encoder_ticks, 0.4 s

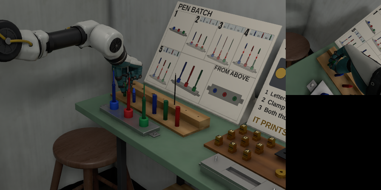R joints 24 12 63 21 -47 -17, 580 -314 41, 7 1 -100, 99 13 7, 0, tips 15 40 125, 24 55 126, 6 54 126, -10 40 64, -21 39 57. Torso joints 436. Base. Camera -444 -1088 579, 75 52 -40, 57 -82 0
2323,2179,2763,2291,1509,1854,0,15,40,125,24,55,126,6,54,126,-10,40,64,-21,39,57,436,0,0,2048

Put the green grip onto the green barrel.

2288,2307,2907,2524,1350,1684,0,16,46,123,23,51,125,6,52,125,-10,41,60,-21,41,54,436,0,0,2048
